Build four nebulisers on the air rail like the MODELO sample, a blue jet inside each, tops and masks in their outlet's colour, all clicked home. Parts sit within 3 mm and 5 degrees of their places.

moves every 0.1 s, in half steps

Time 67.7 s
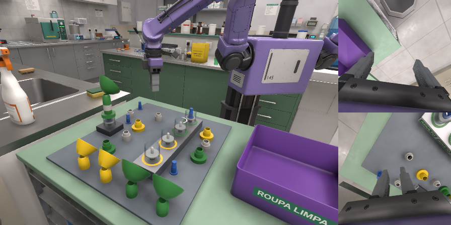C525 R483561431502600499531498405027e554464419 L647524379500600500598500520094e703466441

R400540575e385538492
R422562559e397540494
R450572538e420536499
R477560520e451524501
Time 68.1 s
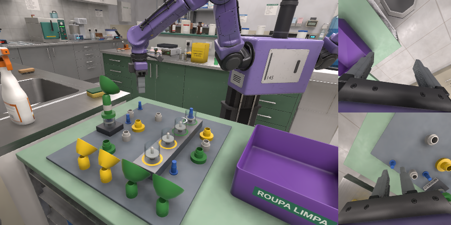C525 R469569442501600500531500405027e536470419 L647524378500600500598500520094e703466441

R492538506
hold
hold
hold
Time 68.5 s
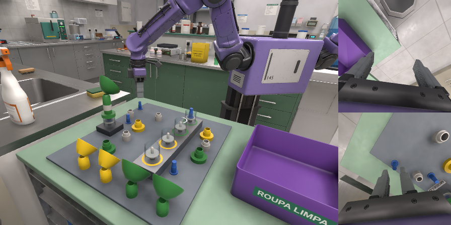C525 R468574443501600500531500405027e533471419 L647524378500600500598500520094e703466441

hold
R500518500
R500536500
R502550501
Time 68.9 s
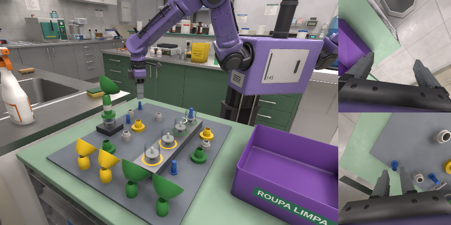C525 R468575443500600500531500405027e532472419 L647524379500600500598500520094e703466441

R499550502
R499534502
R500518500
hold
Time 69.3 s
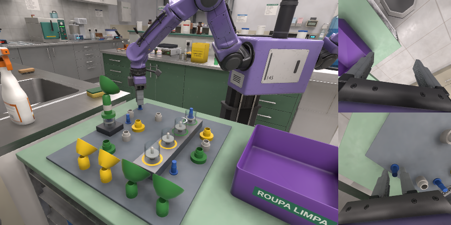C525 R468583443501600500531500405027e528474420 L647524379500600500598500520094e703466441

R502500501499500502472
hold
hold
hold
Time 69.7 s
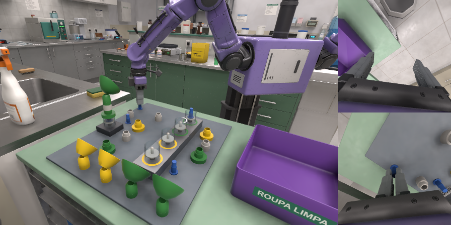C525 R468583443500600500531500405011e528474420 L647524378500600500598500520094e703466441

R500496500
R500480500
R500458500
R503430497
